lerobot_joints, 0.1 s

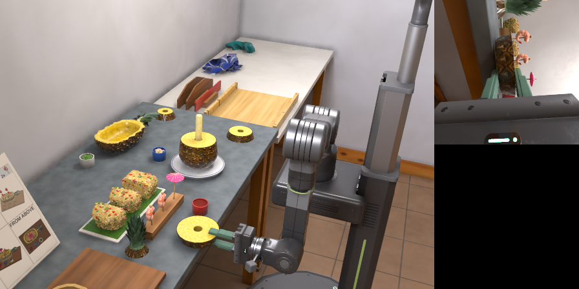R joints -93 78 103 -87 90 89, 265 421 869, 100 -1 -1, 1 3 100, 26. Torso joints 513. Base. Camera -130 1545 1807, 29 -83 -47, -93 -35 4
{"j1.pos": -93.0, "j2.pos": 77.9, "j3.pos": 102.8, "j4.pos": -86.6, "j5.pos": 89.5, "j6.pos": 89.1, "grip.pos": 23, "t1.pos": 513.3, "forward.pos": 0.0, "left.pos": 0.0, "turn_left.pos": 0.0}

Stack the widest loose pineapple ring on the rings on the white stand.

{"j1.pos": -94.3, "j2.pos": 73.9, "j3.pos": 107.1, "j4.pos": -82.7, "j5.pos": 89.7, "j6.pos": 78.8, "grip.pos": 14, "t1.pos": 513.6, "forward.pos": 0.1, "left.pos": 0.2, "turn_left.pos": 0.0}
